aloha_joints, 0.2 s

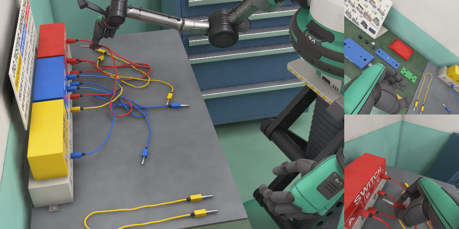R joints 22 32 15 86 -12 -89 94, 492 -610 140, 39 -14 -91, -32 -95 1, 2, tips 16 34 124, 17 57 125, 6 45 63, -11 42 56, -22 42 51. L joints 53 112 -52 127 119 -35 63, 422 304 318, 14 -81 -57, -81 -42 40, 25, tips 15 -26 124, 21 -67 126, 4 -67 125, -12 -68 122, -27 -69 109. Torso joints 272. Base. Camera 804 769 939, -30 -72 -62, -91 41 -3
[0.924, 1.957, -0.910, 2.211, 2.070, -0.617, 1.104, 0.26, 0.015, -0.026, 0.124, 0.021, -0.067, 0.126, 0.004, -0.067, 0.125, -0.012, -0.068, 0.122, -0.027, -0.069, 0.109, 0.393, 0.557, 0.261, 1.509, -0.215, -1.554, 1.642, 0.02, 0.016, 0.034, 0.124, 0.017, 0.057, 0.125, 0.006, 0.045, 0.063, -0.011, 0.042, 0.056, -0.022, 0.042, 0.051, 0.272, 0.000, 0.000, 0.000]

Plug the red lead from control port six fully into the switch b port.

[0.926, 1.957, -0.908, 2.211, 2.072, -0.619, 1.104, 0.27, 0.015, -0.026, 0.124, 0.021, -0.066, 0.126, 0.004, -0.067, 0.125, -0.012, -0.068, 0.122, -0.027, -0.070, 0.109, 0.439, 0.601, 0.267, 1.357, -0.181, -1.431, 1.601, 0.00, 0.017, 0.049, 0.118, 0.019, 0.043, 0.119, 0.006, 0.044, 0.063, -0.011, 0.043, 0.056, -0.022, 0.041, 0.051, 0.271, 0.000, 0.000, 0.000]
